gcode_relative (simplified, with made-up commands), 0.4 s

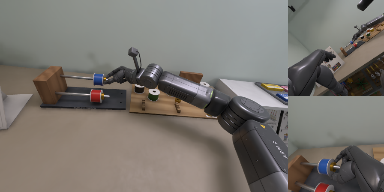R 738 -107 888, 27 82 -50, 95 -31 0, 18, tips 15 24 124, 15 70 125, 6 43 67, -10 41 60, -21 41 54. L 200 331 1066, 45 -21 -87, -79 37 -50, 96, tips 15 12 123, 21 -106 124, 4 -106 125, -13 -107 122, -28 -104 102. Base. Head -24 20. Camera 240 -37 1171, 71 -39 -59, -39 -91 13

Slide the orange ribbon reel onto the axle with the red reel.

T1 G91 G1 X-7.0 Y-28.1 Z3.7 A-0.7 B-0.2 C0.5 S49.5
T1 M100 (thumb) -0.1 -21.2 0.1
T1 M100 (index) 0.0 23.1 0.0
T1 M100 (middle) 0.0 -0.2 6.5
T1 M100 (ring) 0.3 0.7 4.4
T1 M100 (little) -0.9 0.4 2.5
